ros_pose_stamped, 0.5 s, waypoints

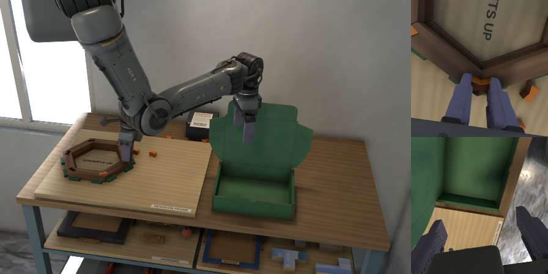R 463 13 271, 0 0 -100, 0 -100 0, 94. L 118 244 61, -11 4 -99, 36 93 0, 23. Base. Camera 64 -1164 1007, 20 83 -53, 98 -21 3
right_pose: {position: {x: 0.4626, y: 0.0127, z: 0.2710}, orientation: {x: 1.000, y: 0.000, z: 0.000, w: 0.000}}
right_gripper: {position: 0.0940}
left_pose: {position: {x: 0.1183, y: 0.2440, z: 0.0613}, orientation: {x: -0.183, y: -0.981, z: -0.011, w: 0.060}}
left_gripper: {position: 0.0227}
base: {forward: 0.0000, left: 0.0000, turn_left: 0.000}

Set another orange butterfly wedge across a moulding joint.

right_pose: {position: {x: 0.4631, y: 0.0124, z: 0.2713}, orientation: {x: 1.000, y: 0.000, z: 0.000, w: 0.000}}
left_pose: {position: {x: 0.1153, y: 0.2443, z: 0.0579}, orientation: {x: -0.183, y: -0.983, z: 0.002, w: -0.001}}
left_gripper: {position: 0.0377}
base: {forward: -0.0003, left: 0.0001, turn_left: 0.000}
